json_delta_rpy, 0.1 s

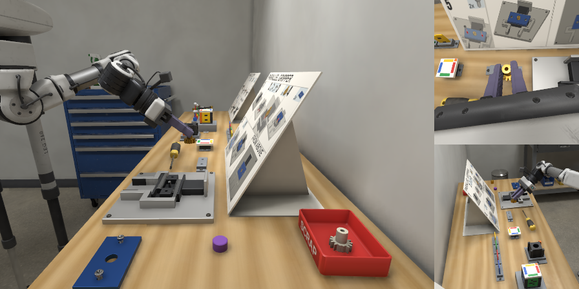R 737 40 911, 71 29 -64, 38 -92 1, 15. Base. Camera 936 -595 1065, -18 94 -28, 98 18 -1

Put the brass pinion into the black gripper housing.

{"arm": {"position": {"x": 0.2, "y": -23.5, "z": -0.3}, "rotation": {"roll": -0.1, "pitch": 0.2, "yaw": -2.6}, "grip": 0.00}}
